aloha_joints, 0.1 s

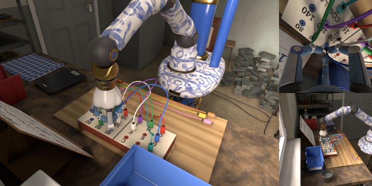R joints 8 47 7 67 -6 66 -106, 639 -40 88, 0 0 -100, -26 97 0, 15, tips 0 -16 133, 14 8 132, -14 8 133. Torso joints 575. Base. Camera 968 264 521, -71 -41 -58, -52 85 3
[0.135, 0.821, 0.121, 1.177, -0.101, 1.150, -1.843, 0.11, 0.000, -0.016, 0.133, 0.014, 0.008, 0.132, -0.014, 0.008, 0.133, 0.575, 0.000, 0.000, 0.000]

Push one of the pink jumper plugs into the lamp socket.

[0.137, 0.807, 0.123, 1.156, -0.100, 1.185, -1.846, 0.13, 0.000, -0.016, 0.133, 0.015, 0.009, 0.133, -0.015, 0.009, 0.133, 0.576, 0.000, 0.000, 0.000]
